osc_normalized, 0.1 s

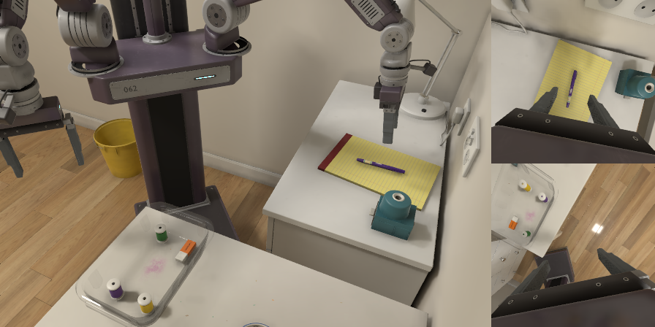R 388 -315 205, 0 0 -100, 0 -100 0, 110. L 449 524 137, 13 12 -98, 70 -71 0, 70. Camera 1117 -138 728, -72 27 -64, 34 94 1

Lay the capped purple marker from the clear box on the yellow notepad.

done
